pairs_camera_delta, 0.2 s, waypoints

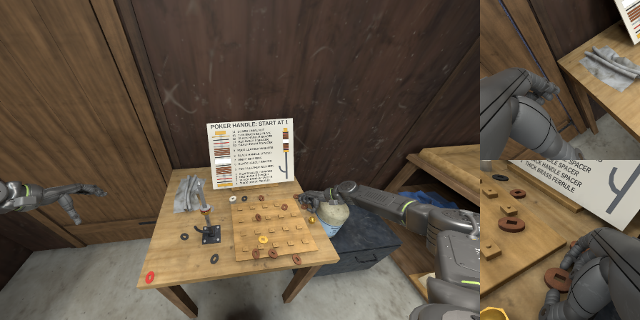R 290 216 729, -38 83 40, -52 -55 66, 17, tips 14 18 90, 14 58 91, 5 37 62, -8 34 55, -18 33 50. L -458 143 493, 34 75 57, -5 62 -78, 81, tips 13 10 103, 18 -89 104, 3 -90 105, -11 -90 102, -24 -88 86. Base. Camera 621, 0 -78 -62

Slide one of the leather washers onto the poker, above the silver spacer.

R: position x=+0 y=+1 z=+1 rotation rx=+0.1 ry=+0.0 rz=+0.1 grip=-5 thumb thumb_x=+0 thumb_y=+2 thumb_z=+0 index index_x=+1 index_y=-5 index_z=+0 middle middle_x=+0 middle_y=+0 middle_z=+0 ring ring_x=+0 ring_y=+0 ring_z=+0 little little_x=+0 little_y=+0 little_z=-1 | L: position x=+0 y=+0 z=+0 | base forward=+0 left=+0 turn_left=+0.0
